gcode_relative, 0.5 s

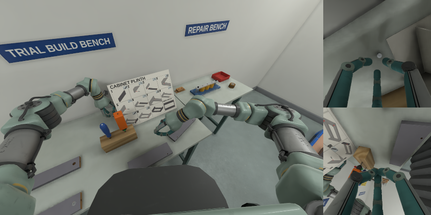R 412 -6 140, 0 71 -71, -100 4 4, 0, tips 0 -5 147, 7 6 147, -6 6 147. L 640 325 49, 2 -10 -99, 45 -89 10, 28, tips 0 23 146, 18 -11 146, -19 -11 146. Base. Camera 108 -5 621, 70 -5 -71, -7 -100 0

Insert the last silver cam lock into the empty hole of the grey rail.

T2 G91 G1 X9.0 Y-9.2 Z-21.1 A0.0 B0.0 C0.0 S28.0
